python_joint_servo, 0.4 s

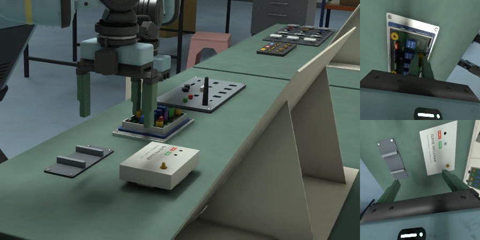R joints 133 39 -96 78 -82 92 -54, 610 -268 114, 1 0 -100, 100 5 1, 109. L joints 131 10 -103 87 -80 78 -12, 515 -7 41, 0 -1 -100, -100 -5 0, 10. Torso joints 326. Base. Camera 1104 -1095 412, -39 87 -30, 90 43 5
right.servo_j([2.321, 0.680, -1.676, 1.367, -1.440, 1.603, -0.939])
right.gripper.move(0.109)
left.servo_j([2.293, 0.171, -1.802, 1.514, -1.404, 1.368, -0.208])
left.gripper.move(0.010)
torso.move(0.326)
base.move(0.000, 0.000, 0.000)

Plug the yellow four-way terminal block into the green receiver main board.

right.servo_j([2.320, 0.680, -1.676, 1.367, -1.440, 1.602, -0.939])
left.servo_j([2.290, 0.171, -1.804, 1.514, -1.409, 1.364, -0.206])
left.gripper.move(0.000)
